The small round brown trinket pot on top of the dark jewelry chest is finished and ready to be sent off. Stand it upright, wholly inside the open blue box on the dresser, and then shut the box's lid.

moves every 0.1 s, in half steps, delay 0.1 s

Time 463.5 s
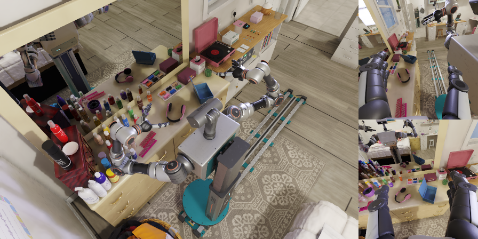C554 R569755543439534572576500565126t500425645i523574647m500574647r477574647e654801514 L458753445563524574571521433126t500576645i523426647m500426647r477426647e396818400

hold
R500498500 L500496500
R500490500e500490500 L500488500e500490500
R500478500e500478500 L500478500e500480500
R500468500e501468497 L500470500e502470499
R500460500e500458500 L500460500e500460500
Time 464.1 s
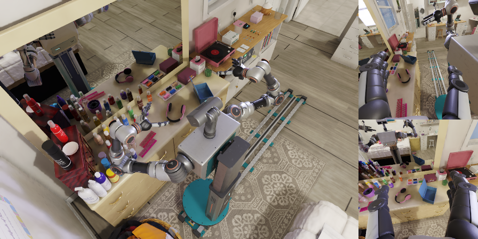C554 R569752543439534572576500565126t500425645i523574647m500574647r477574647e654798515 L458749445563524574571521433126t500576645i523426647m500426647r477426647e396815400

R500450500e498450505 L500450500e498450501
R500446500e496446510 L500446500e496446502
R500452500e498452505 L500452500e498452501
R500460500e500460500 L500460500e500460500
R500460500e500460500 L500460500e500460500
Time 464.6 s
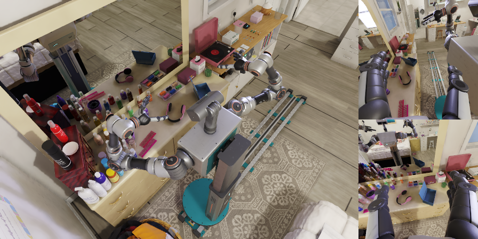C554 R569739543439534572576500565126t500425645i523574647m500574647r477574647e654785516 L458736445563524574571521433126t500576645i523426647m500426647r477426647e396802401

R500460500e500462500 L500462500e500462500
R500464500e501464497 L500464500e502464499
R500460500e500458500 L500458500e500458500
R500458500e500458500 L500458500e500458500
R499458498e500458500 L500460500e500460500
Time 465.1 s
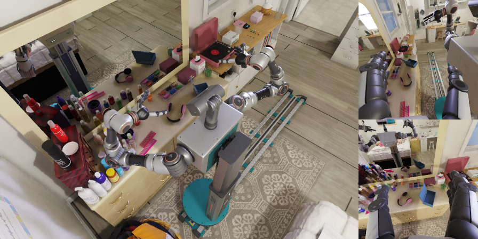C554 R569726543439534572576500565126t500425645i523574647m500574647r477574647e654772516 L458724445563524574571521433126t500576645i523426647m500426647r477426647e396788401

R499462498e501462497 L500462500e502462499
R500460500e501460497 L500458500e500460500
R501458502e501458497 L500458500e500458500
R500458500e500458500 L500460500e500458500
R500460500e499460503 L500460500e500460500
